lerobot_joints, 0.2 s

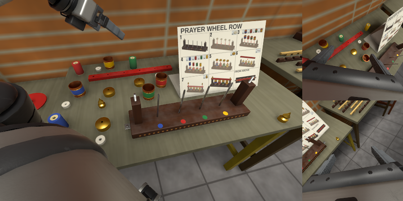R joints 87 93 -59 130 -95 72 32, 412 -339 1019, 70 10 -71, 15 -99 0, 110. L joints 79 112 -56 126 -86 63 18, 373 440 1019, 71 0 -71, 0 -100 0, 110. Torso joints 296. Base. Head 38 47. Camera 103 50 1169, 54 43 -73, 62 -79 0
{"right_j1.pos": 86.6, "right_j2.pos": 93.0, "right_j3.pos": -58.9, "right_j4.pos": 130.2, "right_j5.pos": -94.5, "right_j6.pos": 71.9, "right_j7.pos": 31.7, "right_grip.pos": 100, "left_j1.pos": 79.5, "left_j2.pos": 112.0, "left_j3.pos": -56.5, "left_j4.pos": 125.7, "left_j5.pos": -86.1, "left_j6.pos": 63.5, "left_j7.pos": 18.5, "left_grip.pos": 100, "t1.pos": 295.8, "forward.pos": 0.0, "left.pos": 0.0, "turn_left.pos": 0.0, "pan.pos": 38.3, "tilt.pos": 46.5}

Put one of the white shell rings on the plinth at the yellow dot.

{"right_j1.pos": 86.5, "right_j2.pos": 92.9, "right_j3.pos": -58.9, "right_j4.pos": 130.2, "right_j5.pos": -94.6, "right_j6.pos": 71.9, "right_j7.pos": 31.7, "right_grip.pos": 100, "left_j1.pos": 78.9, "left_j2.pos": 110.7, "left_j3.pos": -56.2, "left_j4.pos": 125.3, "left_j5.pos": -87.1, "left_j6.pos": 63.5, "left_j7.pos": 19.4, "left_grip.pos": 100, "t1.pos": 295.8, "forward.pos": 0.0, "left.pos": 0.0, "turn_left.pos": 0.0, "pan.pos": 38.3, "tilt.pos": 46.5}
